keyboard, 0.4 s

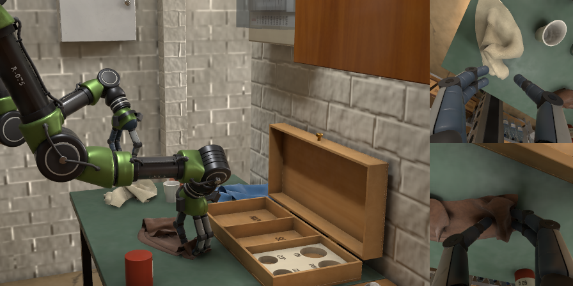R -59 566 1313, -2 100 2, 69 2 -72, 32, tips 0 -25 145, 12 24 146, -12 24 147. L -281 439 1719, 0 100 -1, 80 -1 -60, 42, tips 0 30 146, 12 -29 146, -12 -29 146. Base. Camera 586, 0 23 97, 100 0 0

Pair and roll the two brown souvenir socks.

R> a3 w4 k1 x14 thumb 0 5 0 index 0 -6 0 middle 0 -6 0
